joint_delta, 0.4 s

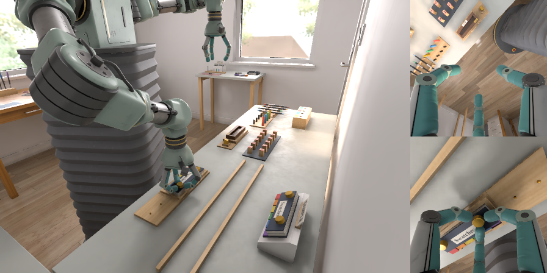R joints 55 49 -103 114 -153 78 59, 331 -236 26, 0 0 -100, -100 8 0, 24, tips 0 -21 132, 18 9 131, -15 12 131. L joints 105 59 -101 123 -116 106 -99, 405 281 354, 0 0 -100, -62 -78 0, 75, tips 0 46 146, 39 -23 146, -39 -23 146. Torso joints 486. Base. Camera 485 -775 460, -12 90 -43, 99 12 -3

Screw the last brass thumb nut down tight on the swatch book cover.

R500500500500501499499537t500484507i517512510m480509510 L500499500500500500500499t500500500i501500500m499500500 B500500500
